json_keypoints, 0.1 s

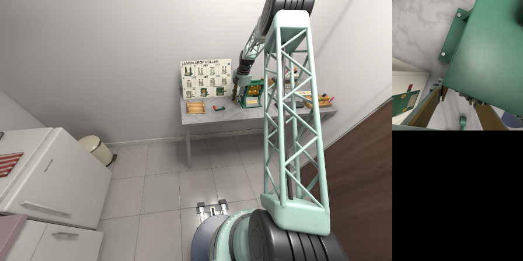R 954 -240 29, 0 0 -100, -97 -26 0, 46. Base. Camera 57 201 741, 64 -8 -76, -12 -99 0
{"arm": {"points": [954.1, -240.5, 149.3, 985.8, -231.6, 29.3, 922.0, -248.8, 29.4]}, "base": [0.0, 0.0, 0.000]}

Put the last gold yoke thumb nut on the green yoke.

{"arm": {"points": [954.0, -239.8, 149.5, 985.6, -231.5, 29.4, 921.8, -248.7, 29.6]}, "base": [-0.1, 0.0, 0.000]}
